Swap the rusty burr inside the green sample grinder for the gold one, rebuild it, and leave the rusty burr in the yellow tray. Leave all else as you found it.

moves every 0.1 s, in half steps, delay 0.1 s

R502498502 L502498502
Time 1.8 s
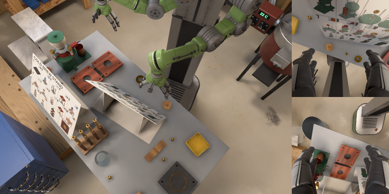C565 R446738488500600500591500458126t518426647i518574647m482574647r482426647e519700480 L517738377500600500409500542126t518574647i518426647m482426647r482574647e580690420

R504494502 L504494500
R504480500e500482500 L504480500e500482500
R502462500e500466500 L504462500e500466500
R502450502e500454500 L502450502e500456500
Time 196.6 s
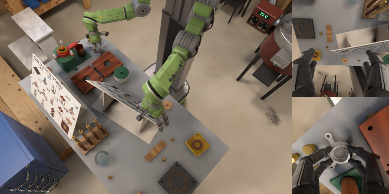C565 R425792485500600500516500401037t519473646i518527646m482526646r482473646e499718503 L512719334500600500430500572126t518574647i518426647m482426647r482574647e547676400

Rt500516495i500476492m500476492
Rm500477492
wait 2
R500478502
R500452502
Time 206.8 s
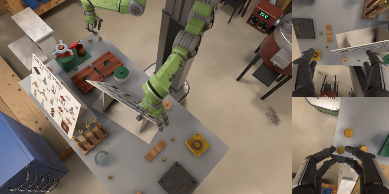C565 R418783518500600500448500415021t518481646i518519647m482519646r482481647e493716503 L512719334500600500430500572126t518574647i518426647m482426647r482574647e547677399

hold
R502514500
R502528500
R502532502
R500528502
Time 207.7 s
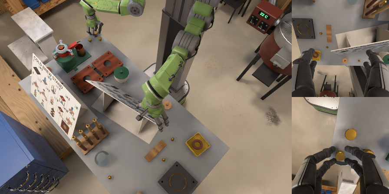C565 R418792517500600500448500415021t518481646i518519647m482519646r482481647e493717503 L512719334500600500430500572126t518574647i518426647m482426647r482574647e547677399

hold
Rt500502500i500497500m500498500r500503500
Rt500505500i500495500m500496500r500505500
hold
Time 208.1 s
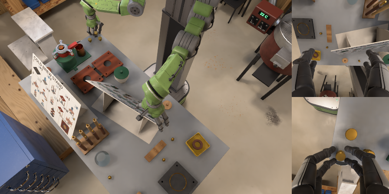C565 R418792518500600500448500415018t518483646i518517647m482517646r482483647e493717503 L512719334500600500430500572126t518574647i518426647m482426647r482574647e547677399

Rt500505500i500495500m500496500r500505500
Rt500505500i500495500m500496500r500505500
Ri500495500m500496500r500505500
Rt500505500i500495500m500496500r500505500
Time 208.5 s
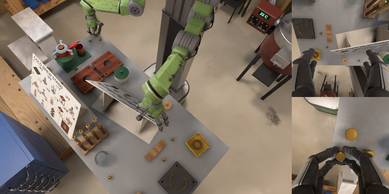C565 R418792518500600500448500414006t518489646i518511647m482513646r482489647e493717503 L512719334500600500430500572126t518574647i518426647m482426647r482574647e547677399

Rt500505500i500495500m500496500r500505500
Ri500495500m500496500r500505500
Rt500504500i500495500m500495500r500505500
Rm500495500
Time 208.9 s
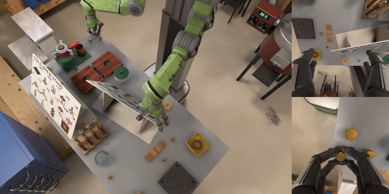C565 R418792518500600500448500415000t518493647i518507647m482509647r482493647e493717503 L512719334500600500430500572126t518574647i518426647m482426647r482574647e547677399

Rt500509496i500487494m500488495r500513494
Rt500524485i500466477m500468479r500534477
Rt500536473i500452457m500454460r500547458
Rt500538470i500450451m500452454r500549452
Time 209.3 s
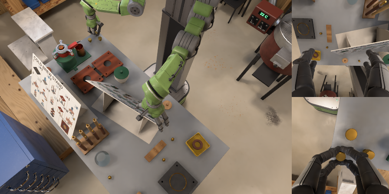C565 R418792518500600500448500414000t518496646i518506647m482506646r482496646e493717503 L512719334500600500430500572126t518574647i518426647m482426647r482574647e547677399

Rt500536471i500450452m500453455r500548453
R502498500i500450453m500453456r500547454
hold
Rt500535472
R502494500
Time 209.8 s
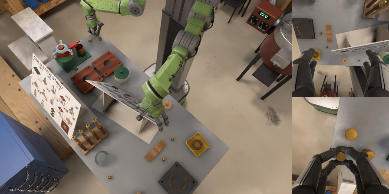C565 R418792518500600500448500414000t519497645i518506646m482506645r482497646e493717503 L512719334500600500430500572126t518574647i518426647m482426647r482574647e547677399

R502474500
R500450500500496500500
R493434491500478500500
R484426478500454500500
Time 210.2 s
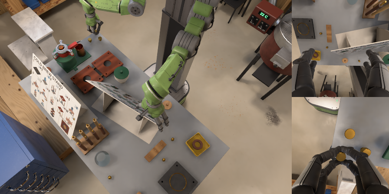C565 R418785517500600500451500413000t519497645i518506646m482506645r482497646e493716503 L512719334500600500430500572126t518574647i518426647m482426647r482574647e547677399

R476434463500424500500
R469448453500400498500
R465454448500390498500
R463454448498390500500
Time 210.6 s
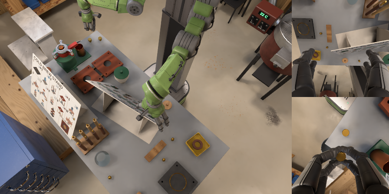C565 R412772509500600501509501400000t519497645i518506646m482506645r482497646e488715503 L512719334500600500430500572126t518574647i518426647m482426647r482574647e547677399

R465456448498390500500
R465454448498390500500
R465454448500390500500
R465454448500390500500
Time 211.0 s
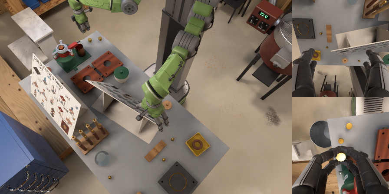C565 R405764499500600500572500431000t519497645i518506646m482506645r482497646e481712502 L512719334500600500430500572126t518574647i518426647m482426647r482574647e547677400

R467454448500390500500
R465454448498388500500
R465454448498388500500
R465456450500390500500
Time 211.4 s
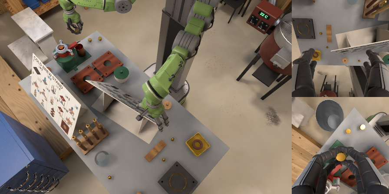C565 R397754487500600500600500505000t519497645i518506646m482506645r482497646e472707499 L512719334500600500430500572126t518574647i518426647m482426647r482574647e547677400

R465460446500390500500
R463468444498390500500
R460478442498390500500
R458484439498390502500
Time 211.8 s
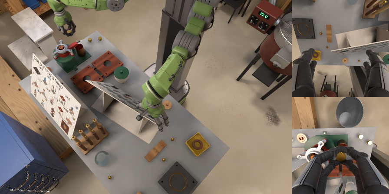C565 R388746474501600500556499583000t519497645i518506646m482506645r482497646e459697492 L512719334500600500430500572126t518574647i518426647m482426647r482574647e547677400

R458488437498390502500
R458488437498390502500
R458488437500390502500
R458488437500390502500
